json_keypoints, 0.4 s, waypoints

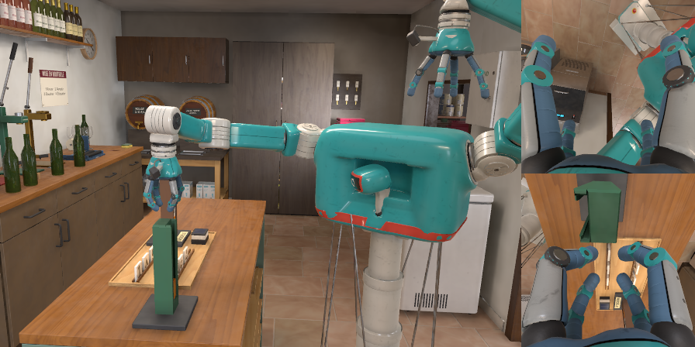R 564 -389 277, -3 -5 -100, -19 -98 6, 34, tips 0 -24 123, 24 0 123, 0 23 123, -23 0 123. L 299 193 570, 0 0 -100, 0 -100 0, 126, tips 0 73 123, 73 0 123, 0 -73 123, -73 0 123. Base. Camera 1268 394 574, -80 -56 -20, -57 82 2
{"right": {"points": [568.1, -382.9, 397.0, 569.3, -362.6, 275.7, 558.9, -415.2, 278.7], "thumb": [0.0, -23.8, 123.1], "index": [23.6, 0.0, 123.0], "middle": [0.0, 23.3, 123.2], "ring": [-23.3, 0.0, 122.9]}, "left": {"points": [298.9, 192.9, 690.2, 298.5, 119.7, 570.3, 298.5, 265.8, 570.2], "thumb": [0.0, 72.7, 123.1], "index": [72.8, 0.0, 123.1], "middle": [0.0, -72.8, 123.1], "ring": [-72.8, 0.0, 123.1]}, "base": [0.0, 0.0, 0.000]}

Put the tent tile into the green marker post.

{"right": {"points": [509.6, -501.2, 325.3, 513.2, -478.6, 204.5, 501.5, -531.1, 206.3], "thumb": [0.0, -23.9, 123.1], "index": [24.1, 0.0, 123.0], "middle": [0.0, 23.7, 123.2], "ring": [-23.7, 0.0, 122.9]}, "left": {"points": [298.9, 192.7, 690.2, 298.5, 119.6, 570.2, 298.5, 265.7, 570.2]}, "base": [0.1, 0.0, 0.000]}
